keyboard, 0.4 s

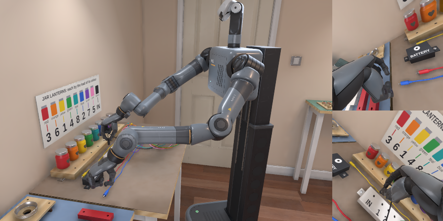R -280 503 1081, -5 100 1, -100 -5 2, 0, tips 24 42 122, 25 60 122, 6 44 75, -13 40 66. L -240 556 755, 0 100 1, 98 0 19, 8, tips 17 -29 108, 25 -63 109, 6 -44 75, -13 -40 67. Base. Camera 617, 0 31 95, 100 -1 0

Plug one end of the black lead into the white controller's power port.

R> a1 f12 L> w1
